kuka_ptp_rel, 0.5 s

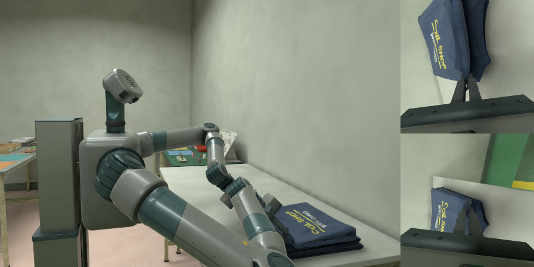R joints 59 43 -67 133 -151 95 163, 620 -183 65, 71 2 -70, -70 -2 -71, 9. L joints 98 18 -113 125 42 -88 27, 615 38 66, 71 2 -71, -71 -2 -71, 9. Torso joints 611. Base. Camera 95 -966 520, 26 96 -11, 97 -26 1

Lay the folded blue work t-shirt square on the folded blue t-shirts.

R: PTP_REL {A1 -0.15, A2 -0.10, A3 0.23, A4 -1.14, A5 0.56, A6 -0.87, A7 -0.52}
R: GRIP(25.6)
L: PTP_REL {A1 -0.35, A2 0.23, A3 0.00, A4 -1.02, A5 0.17, A6 1.00, A7 -0.80}
L: GRIP(37.7)
